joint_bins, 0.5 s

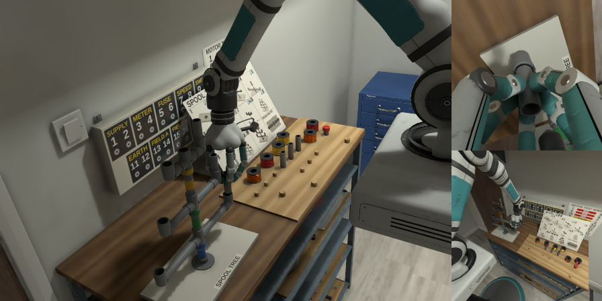R joints 0 35 111 17 40 -118, 539 45 176, -7 19 -98, -23 95 20, 15, tips 0 -15 146, 16 -5 146, 10 13 146, -8 12 146, -13 -4 146. Torso joints 861. Base. Camera 12 757 767, 51 -70 -50, -84 -54 -10

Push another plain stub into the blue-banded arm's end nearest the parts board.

128 132 127 129 125 127 0 128 129 128 125 129 126 126 126 126 129 125 127 131 128 127 128 128 128 128
